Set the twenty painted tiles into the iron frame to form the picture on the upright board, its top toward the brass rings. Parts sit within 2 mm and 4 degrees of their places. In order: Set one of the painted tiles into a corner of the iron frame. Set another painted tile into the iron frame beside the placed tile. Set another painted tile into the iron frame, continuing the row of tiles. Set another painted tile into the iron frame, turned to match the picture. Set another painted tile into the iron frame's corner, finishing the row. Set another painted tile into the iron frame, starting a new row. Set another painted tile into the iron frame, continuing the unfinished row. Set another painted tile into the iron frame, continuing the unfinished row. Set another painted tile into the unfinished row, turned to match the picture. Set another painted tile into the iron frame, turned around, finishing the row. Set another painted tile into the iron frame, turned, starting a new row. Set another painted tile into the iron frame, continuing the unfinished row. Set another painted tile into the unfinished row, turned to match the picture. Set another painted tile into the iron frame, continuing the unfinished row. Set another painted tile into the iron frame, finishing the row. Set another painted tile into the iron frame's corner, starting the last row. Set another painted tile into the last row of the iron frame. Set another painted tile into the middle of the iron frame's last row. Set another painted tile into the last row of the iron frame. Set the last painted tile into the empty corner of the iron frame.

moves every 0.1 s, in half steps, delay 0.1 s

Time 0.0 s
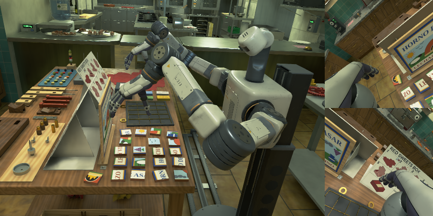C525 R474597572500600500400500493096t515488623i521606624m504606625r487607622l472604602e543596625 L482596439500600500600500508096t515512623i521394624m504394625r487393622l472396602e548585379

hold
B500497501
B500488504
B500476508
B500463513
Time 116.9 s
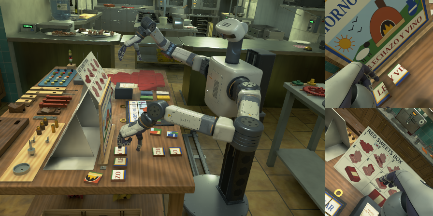C525 R457598620500600500403500475096t515488623i521606624m504606625r487607622l472604602e516597685 L475651464496600500600504492040t515491625i515415626m507457574r490460566l479461560e580608434

L440504404499506496500e446498519
L430508409499508496500e432500529
L421512425499508497500e412504542
L417520443499506497500e399508557
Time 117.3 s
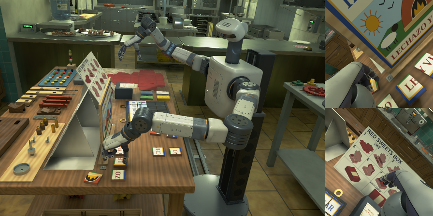C525 R457598620500600500403500475096t515488623i521606624m504606625r487607622l472604602e516596685 L463651444498600501599502486040t515491625i515415626m507457574r490460566l479461560e569608438

L426524462498504499500
L445530481496504499500
L467524492
L486512498
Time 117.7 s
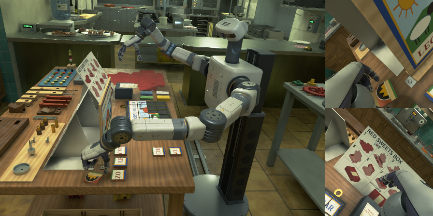C525 R457598620500600500403500475096t515488623i521606624m504606625r487607622l472604602e516596685 L449656435500600501598500483040t515491625i515415626m507457574r490460566l479461560e551610450

hold
hold
L501514498
L501528498
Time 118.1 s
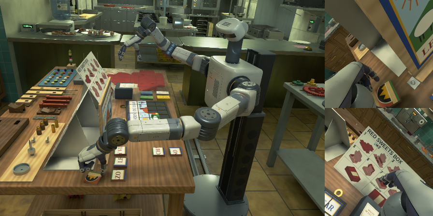C525 R458598620500600500403500475096t515488623i521606624m504606625r487607622l472604602e516596685 L447658435500600500598500482040t515491625i515415626m507457574r490460566l479461560e548611452

L500532500
L500524500
L500512500
hold
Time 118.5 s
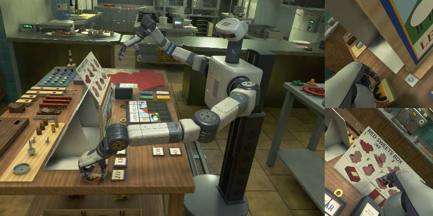C525 R457598620500600500403500475096t515488623i521606624m504606625r487607622l472604602e516596685 L447663434500600500598500482040t515491625i515415626m507457574r490460566l479461560e548613452

hold
Lt500497500i500504500
hold
Lt500497500i500504500
Lt500497500i500505500
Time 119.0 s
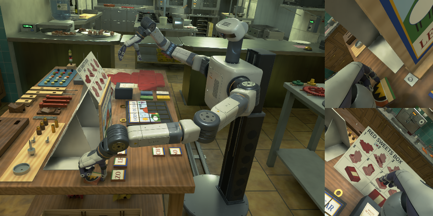C525 R457598620500600500403500475096t515488623i521606624m504606625r487607622l472604602e516596685 L447664434500600500598500482037t515489625i515418626m507457574r490460566l479461560e548614453

Lt500497500
Lt500497500
Lt501495499i501507499l500500499
Lt502480497i503521496m500500497r500500497l500500498
Lt503466492i504534491l501500497
Li504533491m500500497r500500497
L500498500t502468493i503530492m500500497r500500497l501499497
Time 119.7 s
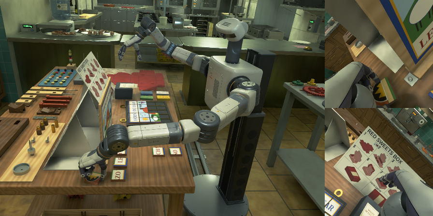C525 R457598620500600500403500475096t515488623i521606624m504606625r487607622l472604602e516596685 L447664434500600500598500482031t515486624i515423625m507457572r490460564l479461558e548614453

L500488500t502474495i503525494m500500497r500500497
L502476501t501479496i502519496m500500497r500500497l500500498
L513460500500504500500t501484498i502514498m500500497r500500497l500500498
L528450498500508500500t500488499i501510499m500500497l500500498
